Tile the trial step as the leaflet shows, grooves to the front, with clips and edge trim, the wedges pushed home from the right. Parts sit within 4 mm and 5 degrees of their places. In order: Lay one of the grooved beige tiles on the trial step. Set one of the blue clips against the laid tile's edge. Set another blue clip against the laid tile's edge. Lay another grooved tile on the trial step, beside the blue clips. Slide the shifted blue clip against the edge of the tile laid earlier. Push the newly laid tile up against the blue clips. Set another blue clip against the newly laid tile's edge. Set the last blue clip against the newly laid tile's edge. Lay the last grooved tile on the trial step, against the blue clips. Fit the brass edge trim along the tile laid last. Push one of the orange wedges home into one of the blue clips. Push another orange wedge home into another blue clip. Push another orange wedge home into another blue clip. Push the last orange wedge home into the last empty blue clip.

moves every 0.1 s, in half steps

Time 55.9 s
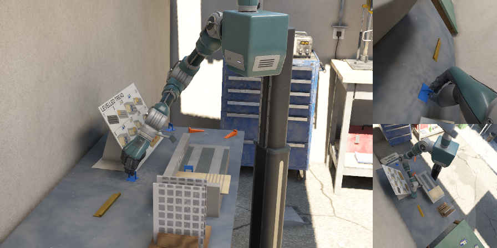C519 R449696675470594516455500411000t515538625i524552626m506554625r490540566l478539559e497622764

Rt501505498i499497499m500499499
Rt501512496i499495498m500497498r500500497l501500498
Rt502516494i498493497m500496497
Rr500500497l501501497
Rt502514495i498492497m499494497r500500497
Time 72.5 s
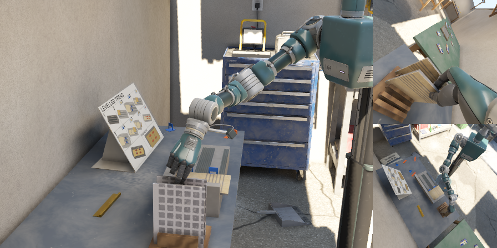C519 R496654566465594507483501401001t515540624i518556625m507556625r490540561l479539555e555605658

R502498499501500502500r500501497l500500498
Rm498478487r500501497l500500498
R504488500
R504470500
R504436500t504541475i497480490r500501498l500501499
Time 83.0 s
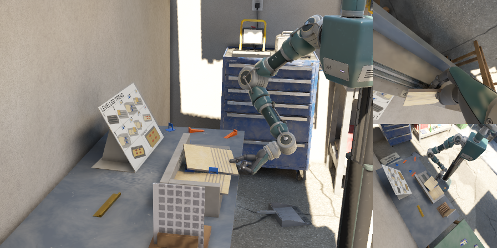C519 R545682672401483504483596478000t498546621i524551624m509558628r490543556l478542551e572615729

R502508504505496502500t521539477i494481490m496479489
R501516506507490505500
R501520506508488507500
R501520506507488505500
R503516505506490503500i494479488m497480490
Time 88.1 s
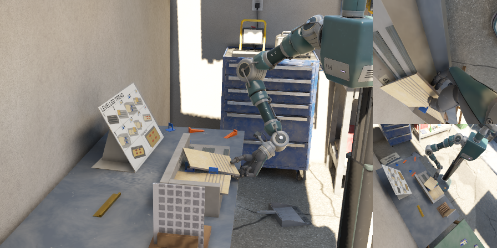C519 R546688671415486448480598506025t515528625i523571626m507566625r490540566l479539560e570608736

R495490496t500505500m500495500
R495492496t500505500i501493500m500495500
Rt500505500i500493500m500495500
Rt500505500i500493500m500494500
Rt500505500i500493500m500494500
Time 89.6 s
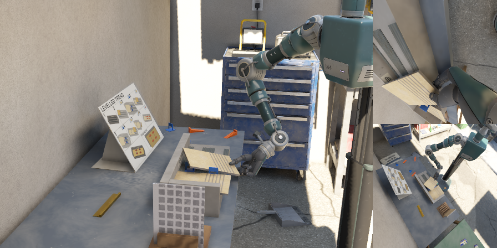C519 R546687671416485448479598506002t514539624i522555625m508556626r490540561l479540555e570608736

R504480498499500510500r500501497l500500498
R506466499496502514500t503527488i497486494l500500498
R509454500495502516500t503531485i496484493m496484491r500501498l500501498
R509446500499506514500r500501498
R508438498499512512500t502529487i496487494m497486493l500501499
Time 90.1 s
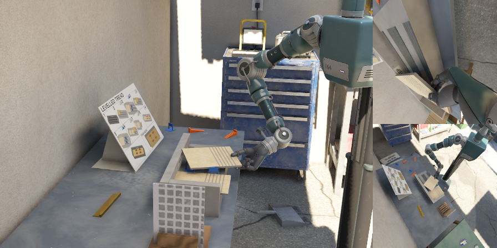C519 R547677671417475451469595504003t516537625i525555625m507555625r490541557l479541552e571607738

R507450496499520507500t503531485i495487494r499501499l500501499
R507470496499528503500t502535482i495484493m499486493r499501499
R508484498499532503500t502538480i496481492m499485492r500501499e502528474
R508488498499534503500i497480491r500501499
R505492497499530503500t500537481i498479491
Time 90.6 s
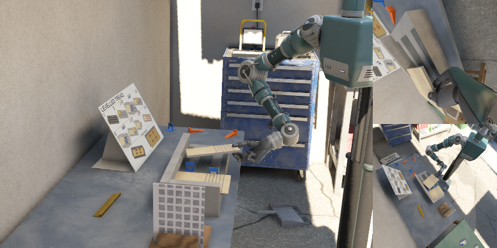C519 R548669672407474473470595512002t518538625i519558626m503551624r490542556l478542551e572611735

R504494498499522503500t500536481i501477490m502489494
R503496501499512503500t497534481
hold
R504498498500500504500t495534481i499476490
hold
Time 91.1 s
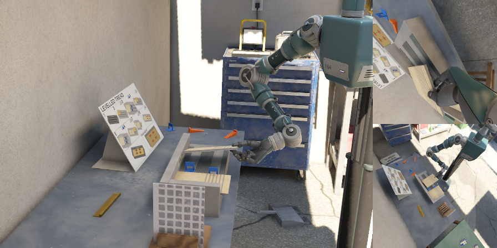C519 R548669672405474484472595514000t520540624i520560626m502550623r490543556l478542551e573614733

Rt493534482i499474489
R501504511501500502500
R502514524503502501500t492533482i500476490
R503524526504502498500t492535480i497477489
R501534515502502495500t492536480i495480491m503488494
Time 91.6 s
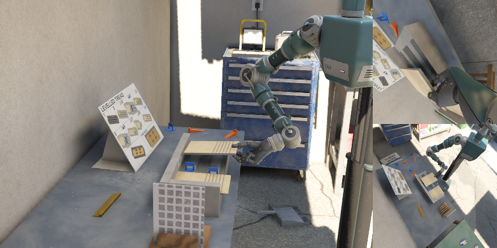C519 R548672676404476484474595516002t518537625i525557626m501551624r490543556l478542551e574613734

R500538504501500493500
R502536499498500492500t493536480i498479490m501487493
R502532499496500493500i500479490m497488493
R504530498493500492500m498486493
R502526499493498495500t498535481i502478490m500484492
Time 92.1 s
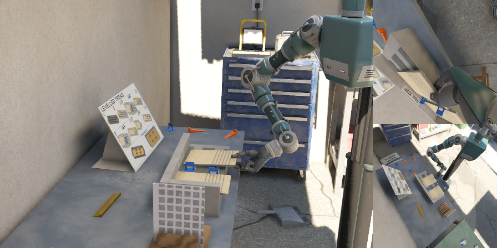C519 R548682677403484485482597513003t512538624i518557625m506555626r490543556l478542551e575615733

R502520499494498497500
R501510497t498534482i500479491e495496498
R503502496499500498500i498481491m501484491e492496498
R503500496
hold
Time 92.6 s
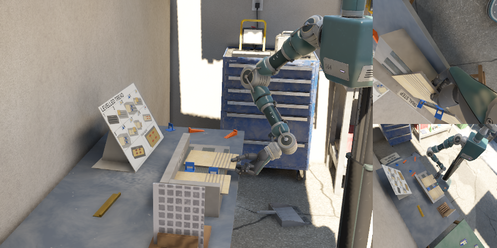C519 R548686677402487485485599509002t511537624i527555625m501553625r490543556l478542551e575615733

R502500499502500499500t500531485i494486494m504484491
R504500500t498514495i496494498m503494497
R506498499t499500500i499501500m499501500
Rt499499500i500501500m497501500
Rt499499500i500502500m498502500
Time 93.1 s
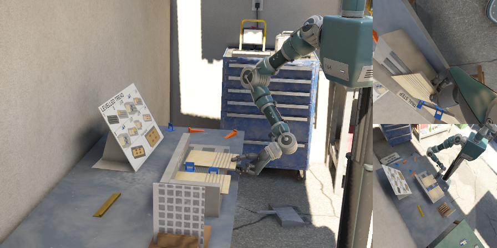C519 R548686676402487485486599509005t512535625i527557626m502555626r490543556l478542551e575615733

Rt499499500i500502500m498502500
Rt500496500i500504500m499505500r500499502l500499501
Rt502493499i498506500m501508500r500499504l500498504
Rt503495500m503506500l500499503
R503500501t503498500i498503500m504504500r500499506l501499505
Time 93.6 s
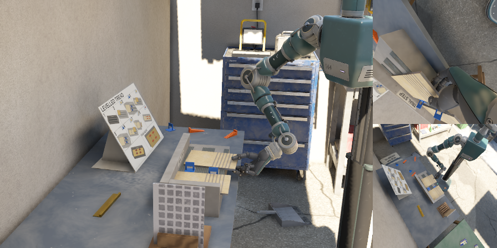C519 R548686676402487485486599509020t513529625i525564626m502563625r490542560l478540554e575615733

Rr500500504
R503498501i499500500m503501500r500500503l500500503
Rr500500502l500500502
Rr500500502
hold
R506500499499500498500r500499501l501500501
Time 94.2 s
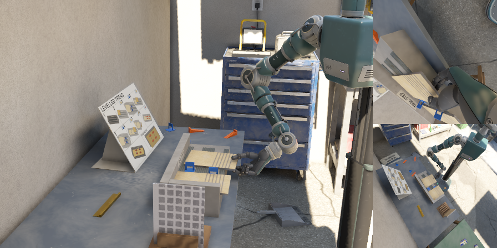C519 R549686677402487485486599509020t515529625i524564626m506564626r490541565l478540558e575615733

R519500501496498493500r500499501
R533498507492496486500
R541498512488496477500
R538500516487496475500
R528504514489496479500
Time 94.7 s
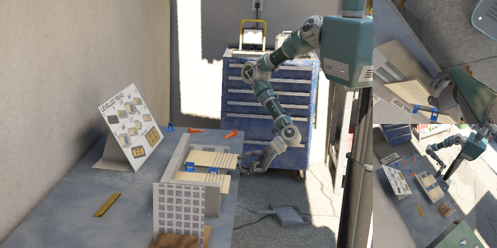C519 R556687679402501482501600501020t515529625i524564626m506564626r490540566l479540559e576610739

R514510509492498486500
R491514505
R476512502
R471506502
R473502501
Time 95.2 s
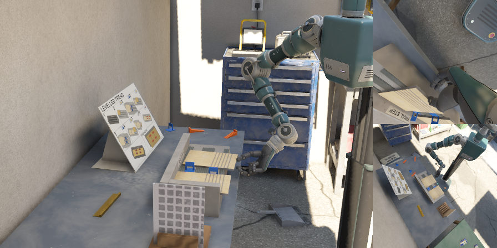C519 R554690681402507481507600498021t514528625i524564626m506564626r490540566l479540559e576607741

R482500501t502501500
hold
hold
R508490498501500497500t503499500i500503500m500503500
R524476494501502493500
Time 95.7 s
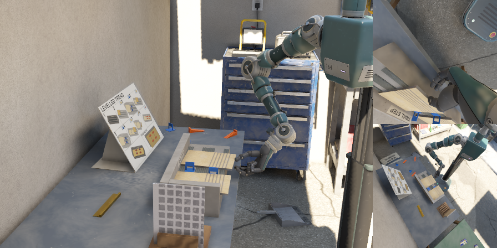C519 R554689681402507481508600498021t515529625i524565626m506565626r490540566l479540559e576607742

R525450491499504482500t502498500
R514430488495508473500t499498500e488444529
R494436485494518472500t499499500
R479454482495524473500
R469466480494528476500
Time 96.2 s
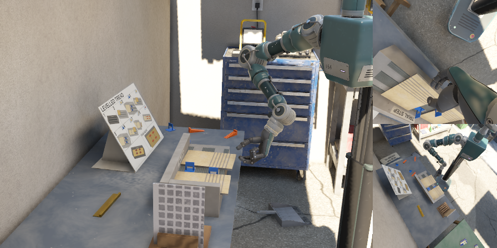C519 R554676679404529492529595492026t515526625i524567626m506567626r490540566l479540559e572597746

R466472480492530477500
R466478480490530478500
R469480480490528478500
R467486481489528479500
R465490482487530480500
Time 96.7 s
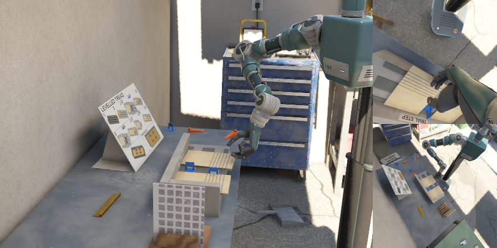C519 R545671675414548513544586474026t515526625i524567626m506567626r490540566l479540559e567592744

R465494482487530480500
R466494484486530478500
R466496484485528481500
R466496484482528483500
R466496484482530483500
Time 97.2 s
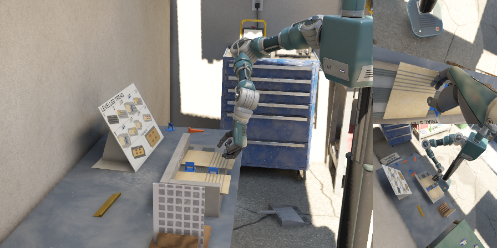C519 R537671671428565526549573452026t515526625i524567626m506567626r490540566l479540559e564590742

R465494485482530484500
R465494485481528485500
R465496485479528486500
R466496487478530489500
R467496486478530489500
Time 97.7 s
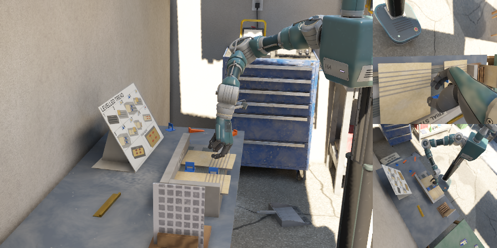C519 R526670667448580530540553425026t515526625i524567626m506567626r490540566l479540559e563588741

R466496487476528490500
R466496487477528492500
R467498489477528492500
R467496486477528494500
R467496489476530497500e502498504
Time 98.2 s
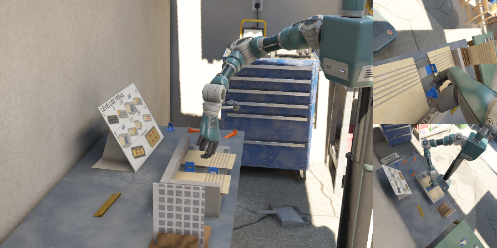C519 R517670664463590523521532408026t515526625i524567626m506567626r490540566l479540559e563589742

R467498489476530497500
R467498489474528498500
R470498487475528500500
R472498490478528501500
R472500490478526501500
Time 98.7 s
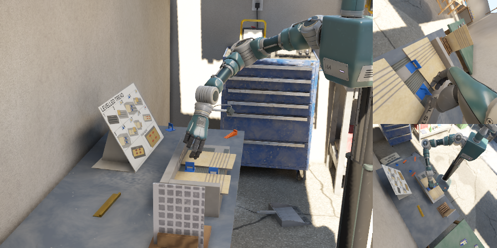C519 R508670661470595511495510401026t515526625i524567626m506567626r490540566l479540559e564590742

R479504491483520502500
R490508494489512501500
R498504496494506501500
R501500497
hold
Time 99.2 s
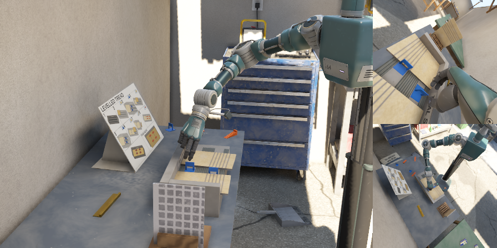C519 R505671659470595505484500401026t515526625i524567626m506567626r490540566l479540559e565593742

hold
hold
hold
R504512498503498501500t500506500i500494500m500494500
R504526500
R504532500503498501500t500506500i500494500m500494500
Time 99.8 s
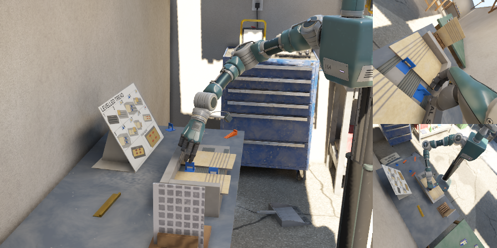C519 R505675659470595505485501401016t515531625i524562626m506562626r490540566l479540559e565594741

R504528500503498501500t500505500i500494500m500494500
R504520500t500505500i500494500m500494500
R504512500t500505500i500494500m500494500
Rt499505500i500493500m500494500
R504500498t499505500m500495500
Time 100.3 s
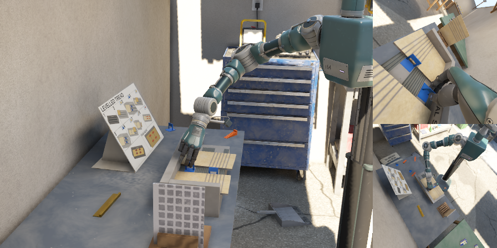C519 R505679659469595506486502401001t515538625i524554626m506553626r490540566l479540559e565596740

Rm500498499
Rt501507497i499496498m500497498
Rt502512495i498494497m500495497r500500497l500500498
Rt502515493i498493496m500493496
Rt502515494i498493497r500500497l501500497
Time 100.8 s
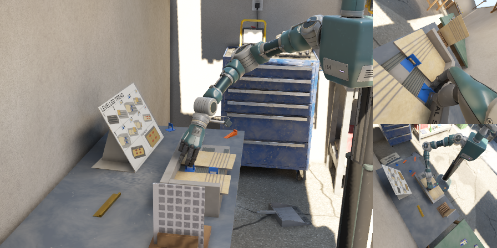C519 R505679659469595506486502401000t515540624i524552625m507552625r490540563l479540557e565596740

Rr500500497
Rl501500498
Ri498492497r500500497l500500498
R503500501495500503500
R506502506483500507500r500501497l500500498
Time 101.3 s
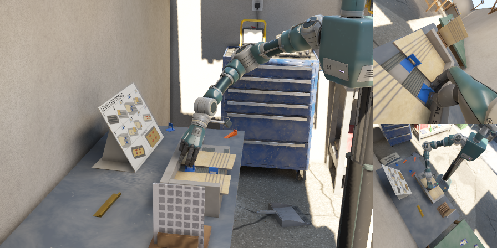C519 R505680659468595503486498401000t515540624i524552625m507552625r490540560l479540554e565596740

R505502509483502507500
R503500505490502503500t502514495r500501498l500501498
hold
hold
Rr499501499l500501499
R503500496
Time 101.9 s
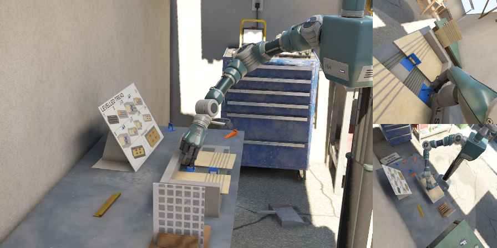C519 R505680660466594497485491401000t515540624i524552625m507552625r490542557l478541552e567596742

R501502490
R501502481i498493498m498493497r500501499
R500502470
R499502464
R499504464
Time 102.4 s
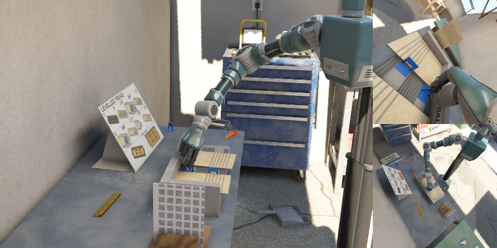C519 R504680655466594497485491401000t515539624i524551626m506552625r490543556l478542551e566598739

R500504470
R501504477
R503504485
hold
hold
hold
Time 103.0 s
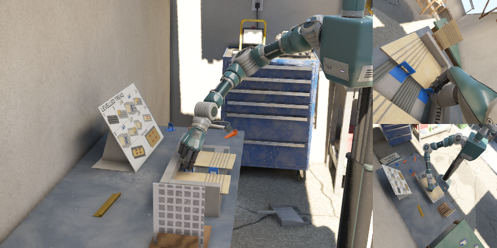C519 R504680652466594497485491402000t515539624i524551626m506552625r490543556l478542551e564600737

R504504491
R503504489
R504504491
R505504493
hold
R503504494
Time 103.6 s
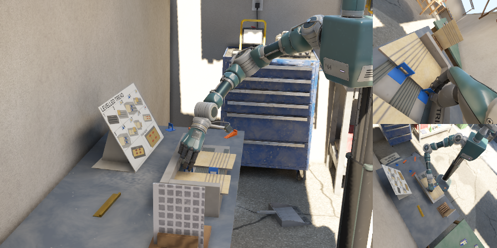C519 R504680651466594497485491402000t515538624i524550626m505551625r490543556l478542551e564600736

R503504494500500500500t504516495m500495498r500501500
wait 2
Rt502512496i498496498m500496498
R505502493t501504498i499499499m500499499
R503496494t500499500i500501500m500501500
R504488495t500499500i501501500
R505486497t500499500i501502500m500502500
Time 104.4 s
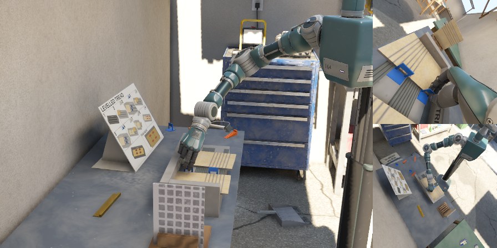C519 R503679650466594497485492402001t515536625i524551625m506552625r490543556l478542551e564600736

Rt500499499i500503500m500503500
Rt500496499i500508500m500507500r500499501l500499501
Rt500492499i500511500m500510500r500500503l500499504
Rt500494500r500499504l500499503
Rt500499500r500499503l501499505
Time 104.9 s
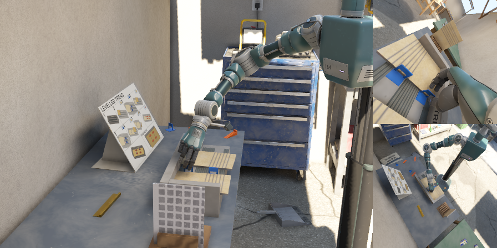C519 R504678650466594497485491402016t515529624i524561625m506561625r490543558l478540554e564599737

R504488500t500500501i500503500m500503500r500497504l501499504
R505468504497502499500r500498504l501499504
R509462516494508497500r500498503l500500502
R514476534488514495500r500500502
R521490548485520492500r500500502l500500501
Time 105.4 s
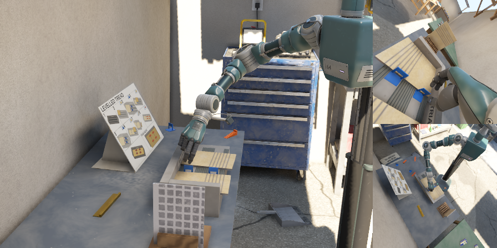C519 R504673653468594495481488403021t515528625i524565625m506565625r490539564l479539559e567596742

R523496560480524493500
R526500570478526494500
R528502573480530493500
R530502568483528493500
R530504559486524499500
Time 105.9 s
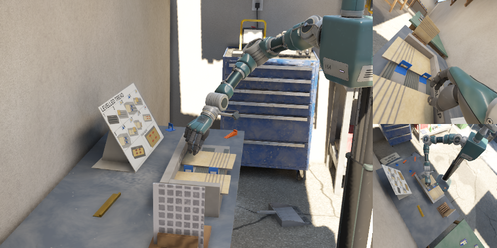C519 R511673673472595484455472415022t515528625i524565625m506565625r490540566l478539560e580591755

R527502554489522501500
R526504552491520500500
R525502550495520503500
R521502548496518505500
R523504551496518505500
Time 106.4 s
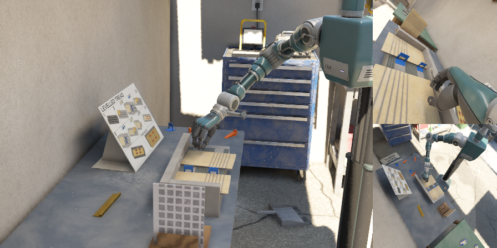C519 R516673686468593482441466427022t515528625i524565625m506565625r490540566l478539560e600597761

R524502557496520509500
R532504571498526513500
R530508568499524512500
R521516548500516509500
R510514522501508506500
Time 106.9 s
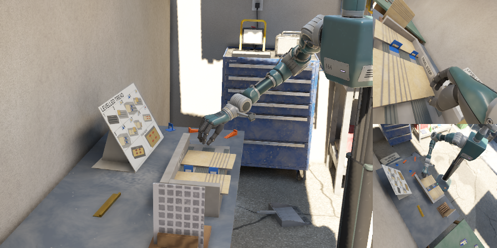C519 R523675703456589487431458441022t515528625i524565625m506565625r490540566l478539560e622604761

hold
hold
hold
hold
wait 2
R500498496
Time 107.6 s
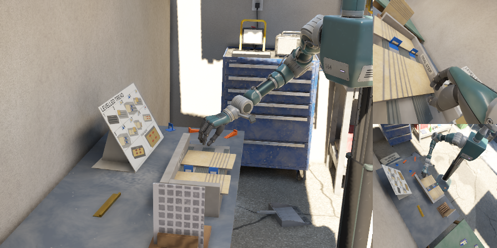C519 R523676704455589488431457442022t515528625i524565625m506565625r490540566l478539560e624605760

hold
R501500497
hold
hold
R499516494501500502500
R498530488
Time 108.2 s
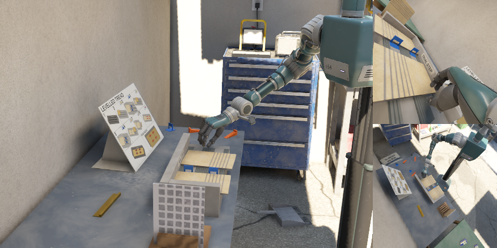C519 R523679703455588488431457442022t515528625i524565625m506565625r490540566l478539560e624606759

R497526481
R497514474
R497504465
R497500461
R495500457t503502499
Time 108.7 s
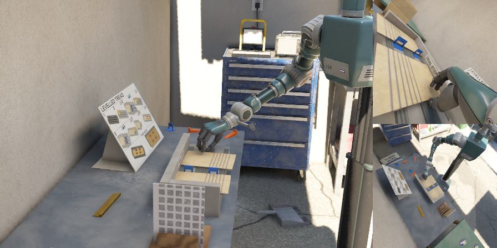C519 R521682696455588488431457441024t510526625i524565625m506565625r490540566l478539560e624614754

R494500455t505503499
R495500457500500500500t507504499
R496500463t507504499
R496500472t507505499e494512489
R498500480
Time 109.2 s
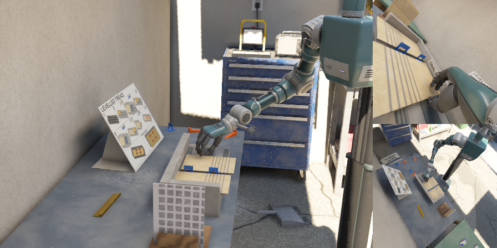C519 R520682688455588489431457441023t514527624i524565625m506565625r490540566l478539560e625621747

R499498482t505504500
R500498479
R500500479t505504500
R500500484
R501500488t504504500
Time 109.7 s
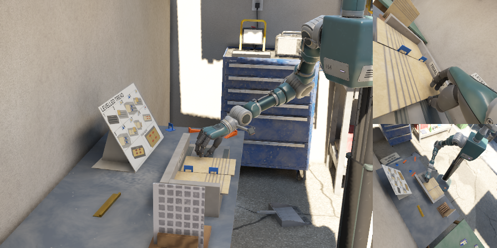C519 R519682684455588489431457441022t515527625i524565625m506565625r490540566l478539560e625624745

hold
hold
Rt504505499
R501498497t502505499
R503486505i499499500m500499500
R503472514500498500500
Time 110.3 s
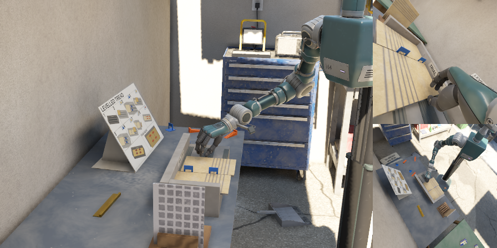C519 R520680685455588488431457441019t517531624i524565625m506565625r490540566l478539560e625623745

R508464514505494497500t500501500
R507464505508488493500t499498500
R511478494512480489500t498498500
R512490489515472485500
R515496485516470484500
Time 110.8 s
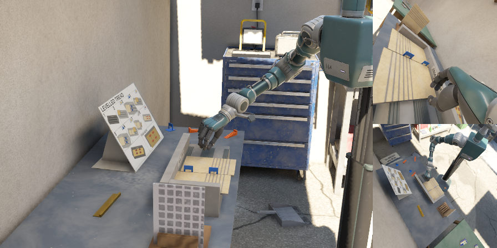C519 R522674685465593491440470426019t515530624i523564625m506564625r490540566l478539560e614609757

R515496485519470485500
R517496486522470486500
R517496489523470488500
R518496488521470489500
R520496487522470490500
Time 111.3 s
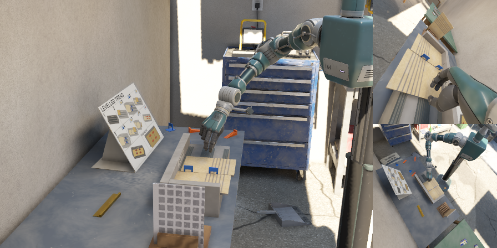C519 R527673683477597502461493408019t515530624i523564625m506564625r490540566l478539560e594592761

R519496485523470492500
R519496485523470492500
R521498484523470492500
R520498482522470495500
R518498483523470497500
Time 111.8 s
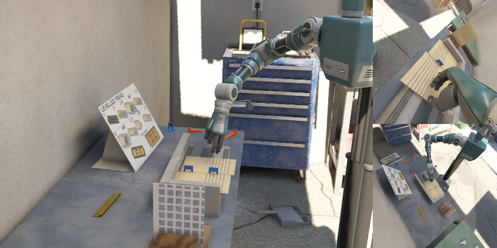C519 R531673680480596518488516402019t515530624i523564625m506564625r490540566l478539560e587594758

R519498485524470498500
R521498484525470500500
R522498486526470502500
R522500486524470503500
R522498486522470504500
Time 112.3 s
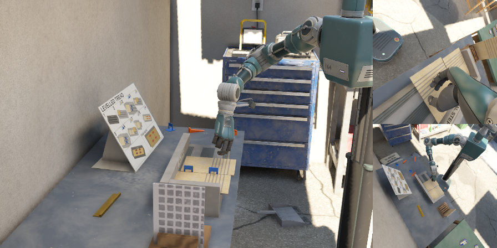C519 R535673677473591532513536408019t515530624i523564625m506564625r490540566l478539560e582599752

R520498487523470506500
R523500488524470507500
R523500488524470507500
R523500488523470508500
R523500488522470511500
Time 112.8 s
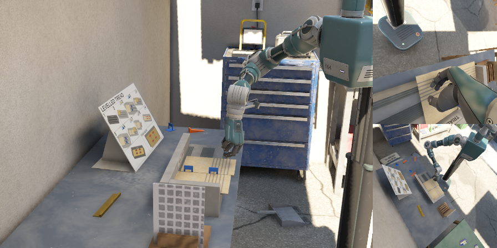C519 R540672675457580541534556425019t515530624i523564625m506564625r490540566l478539560e578604746

R523502488523470513500
R523500488521470514500
R522500490519470515500
R524504489519470515500
R524506489519470515500
